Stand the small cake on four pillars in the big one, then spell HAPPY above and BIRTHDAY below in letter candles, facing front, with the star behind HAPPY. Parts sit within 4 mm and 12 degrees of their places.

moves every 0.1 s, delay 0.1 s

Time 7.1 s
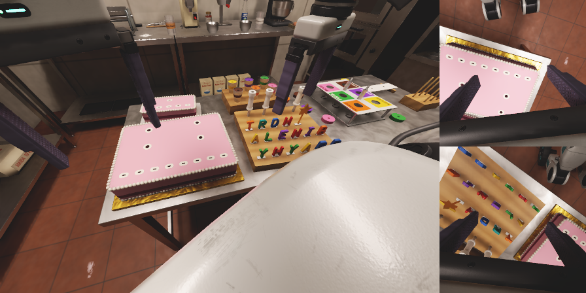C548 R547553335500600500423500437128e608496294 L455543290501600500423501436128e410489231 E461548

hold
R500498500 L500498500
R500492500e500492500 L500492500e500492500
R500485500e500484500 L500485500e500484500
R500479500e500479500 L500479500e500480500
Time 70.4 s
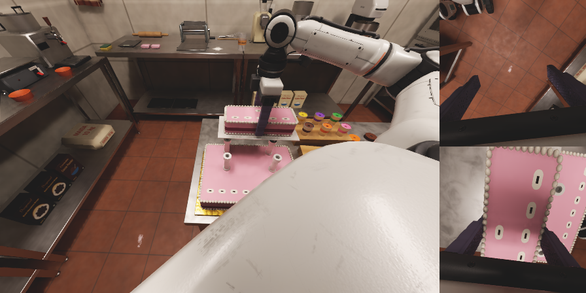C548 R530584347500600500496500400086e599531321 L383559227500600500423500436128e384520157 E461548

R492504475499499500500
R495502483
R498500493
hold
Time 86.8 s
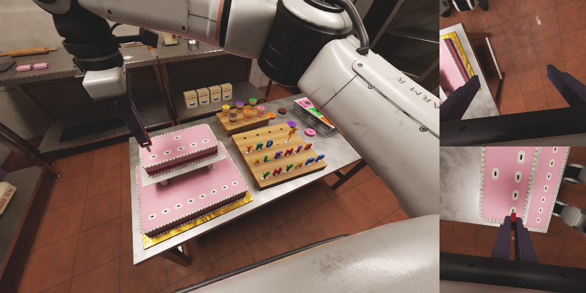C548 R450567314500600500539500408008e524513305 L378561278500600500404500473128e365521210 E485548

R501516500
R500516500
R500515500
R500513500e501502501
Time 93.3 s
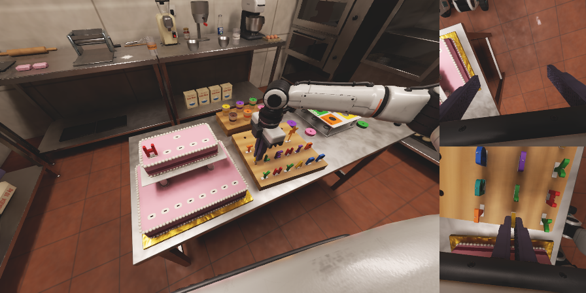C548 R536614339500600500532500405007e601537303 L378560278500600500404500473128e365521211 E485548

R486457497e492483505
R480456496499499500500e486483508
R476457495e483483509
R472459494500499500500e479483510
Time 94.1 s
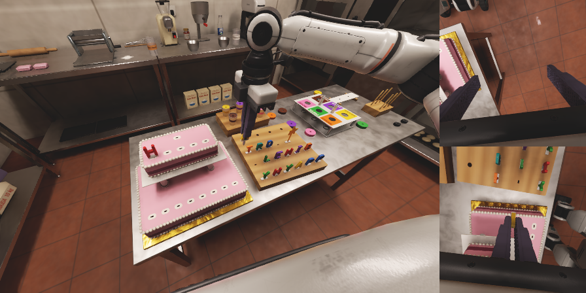C548 R517579335500600500534500406007e587522309 L378561278500600500404500473128e365521210 E485548

R462470490
R458475489500498500500
R456482488
R454488487500498500500e458488501
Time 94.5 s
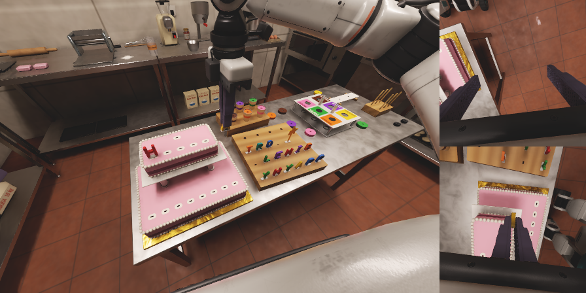C548 R497565330500600500537500407007e566513313 L378561278500600500404500473128e365521210 E485548

R453493486e457491499
R452498486500499501500e457494497
R452500486500499501500
R454502486
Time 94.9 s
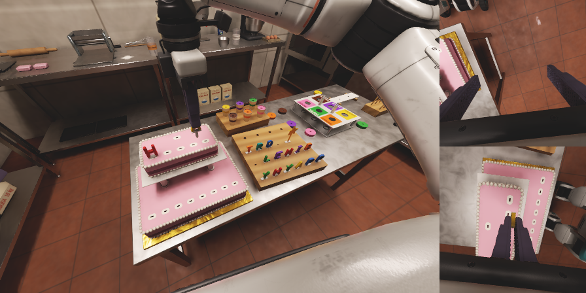C548 R479562324501600500538500408007e551510312 L378561278500600500404500473128e365521210 E485548

R458503487
R468503490500499501500
R478502493
R489501497
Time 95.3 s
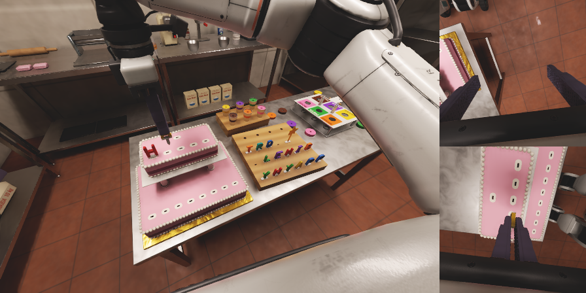C548 R460563318500600499540499408007e532510308 L378560278500600500404500473128e365521210 E485548

hold
hold
hold
R502507501
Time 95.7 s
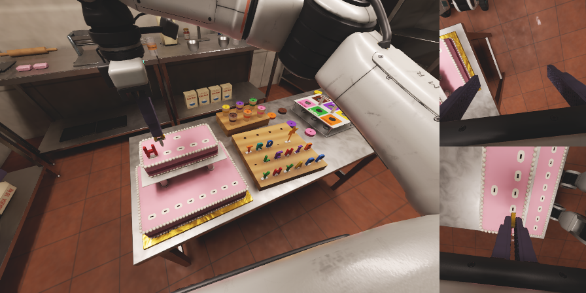C548 R458563318500600500540500408007e531510308 L378560278500600500404500473128e365521210 E485548

R503514501501500500500e505503503
R503517501
R501516501
R500516501
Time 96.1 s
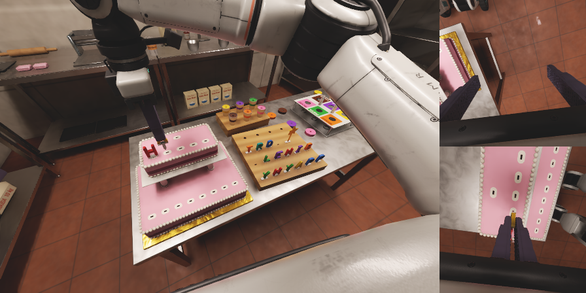C548 R459569318500600501540501408007e533513309 L378560278500600500404500473128e365521210 E485548

R500516500
R501515500
R500513500
R500507500
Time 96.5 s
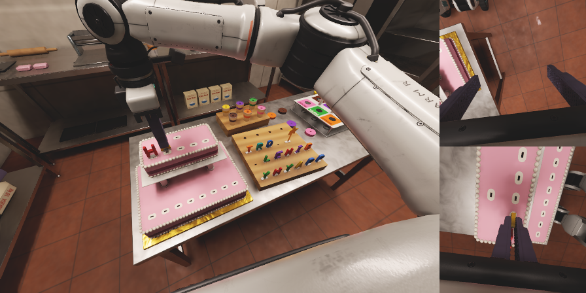C548 R459576318500600500540500408007e534516310 L378560278500600500404500473128e365521210 E485548

hold
R500500500
hold
R500500500500500500523
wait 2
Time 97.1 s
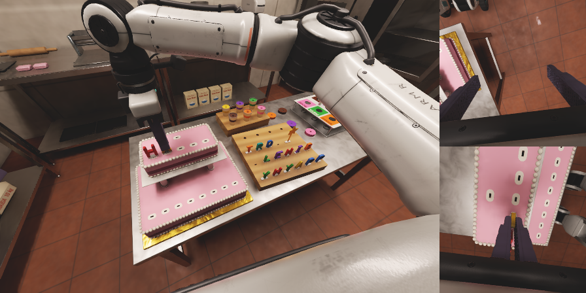C548 R459577318500600501540501408007e534517310 L378560278500600500404500473128e365521210 E485548

hold
hold
hold
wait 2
R501490501
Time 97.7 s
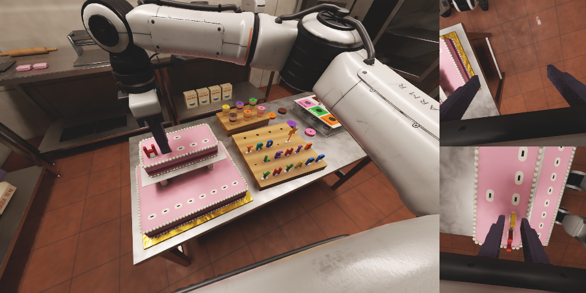C548 R459577318500600501540501408030e534517310 L378560278500600500404500473128e365521210 E485548

R503479501
R511470504499501500500e508483498
R521465508
R534471512500501500500
